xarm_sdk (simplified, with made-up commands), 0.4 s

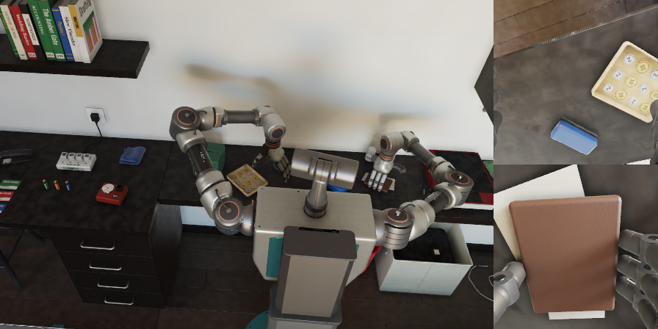R 596 -357 23, -1 1 -100, -90 44 1, 78, tips 0 -53 145, 23 43 147, 0 42 147, -23 42 147. L 454 135 183, 0 -1 -100, 36 93 -1, 126, tips 0 76 145, 23 -74 146, 0 -74 146, -23 -74 146. Base. Camera -801 157 1476, 70 4 -71, 8 -100 2
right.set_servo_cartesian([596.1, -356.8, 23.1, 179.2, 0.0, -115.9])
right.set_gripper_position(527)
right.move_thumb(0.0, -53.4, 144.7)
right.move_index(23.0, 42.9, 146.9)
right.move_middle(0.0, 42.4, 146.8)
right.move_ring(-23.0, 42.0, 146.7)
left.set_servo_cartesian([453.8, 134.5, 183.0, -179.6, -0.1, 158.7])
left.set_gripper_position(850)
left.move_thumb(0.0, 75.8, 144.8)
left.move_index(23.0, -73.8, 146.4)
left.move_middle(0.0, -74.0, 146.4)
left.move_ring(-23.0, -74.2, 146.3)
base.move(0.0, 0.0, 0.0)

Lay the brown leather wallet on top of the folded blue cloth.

right.set_servo_cartesian([596.1, -348.0, 90.6, 179.2, 0.1, -116.4])
right.set_gripper_position(425)
right.move_thumb(0.0, -40.4, 144.8)
right.move_index(23.0, 37.2, 146.6)
right.move_middle(0.0, 36.7, 146.6)
right.move_ring(-23.0, 36.3, 146.4)
left.set_servo_cartesian([453.8, 134.8, 183.3, -179.6, -0.1, 158.7])
left.move_thumb(0.0, 75.5, 144.9)
left.move_index(23.0, -73.7, 146.5)
left.move_middle(0.0, -74.1, 146.1)
left.move_ring(-23.0, -74.1, 146.4)
base.move(0.0, 0.1, 0.0)
